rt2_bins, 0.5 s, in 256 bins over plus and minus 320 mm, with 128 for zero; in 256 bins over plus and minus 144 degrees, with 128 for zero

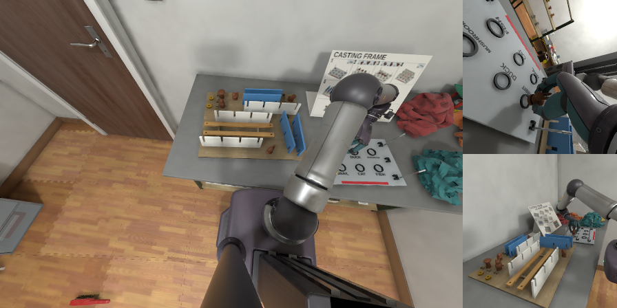R 412 -290 60, -13 42 -90, -99 -11 9, 21, tips 15 30 124, 24 65 125, 6 66 125, -10 43 56, -22 42 51. Base. Camera 5 161 671, 44 6 -90, 14 -99 0

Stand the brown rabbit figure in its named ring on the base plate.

0 128 128 128 128 128 128 239 128 128 128 128 128 128 128 128 128 128 128 128 128 128 128 128 128 128
